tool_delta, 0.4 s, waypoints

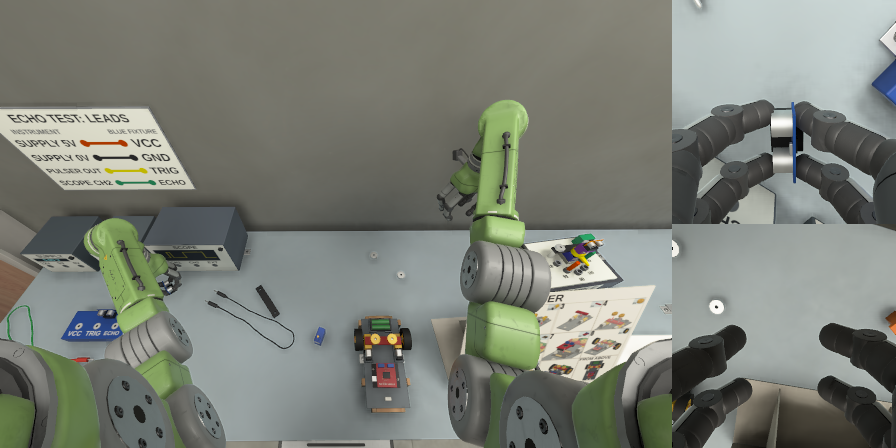R 327 536 472, -1 100 0, 96 1 28, 42, tips 19 -29 147, 18 29 147, -18 29 147, -18 -29 147. L -509 740 343, -1 100 1, -79 0 -62, 8, tips 18 11 147, 18 -13 147, -18 -11 146, -18 13 146. Base. Head 0 52. Camera 1608, 0 79 62, 100 0 0

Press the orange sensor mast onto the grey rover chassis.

R471571572500501563499t500500500i500500500m500500500r500500500 L523480494500502500492t500487494i500518492m500516493r500484493 B500500500
